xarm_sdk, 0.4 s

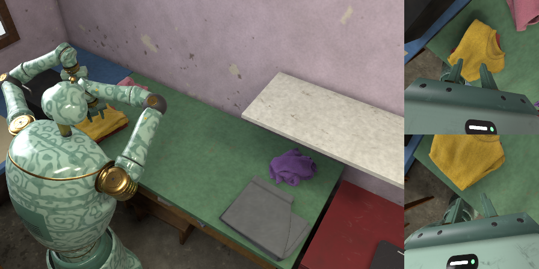R 368 123 194, 18 17 -97, 80 -59 4, 41. L 465 306 196, 4 -10 -99, 63 -77 10, 39. Base. Camera -370 -891 1296, 59 37 -72, 53 -85 0
right.set_servo_cartesian([368.5, 122.9, 193.7, 177.4, -14.2, 54.2])
right.set_gripper_position(313)
left.set_servo_cartesian([464.5, 305.8, 195.5, 174.2, 1.8, 38.8])
left.set_gripper_position(302)
base.move(0.0, 0.0, 0.0)

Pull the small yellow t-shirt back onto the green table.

right.set_servo_cartesian([381.3, 102.8, 205.6, 180.4, -12.7, 47.0])
left.set_servo_cartesian([494.3, 304.2, 203.3, 176.7, 0.3, 24.4])
left.set_gripper_position(325)
base.move(0.0, -0.2, 0.0)
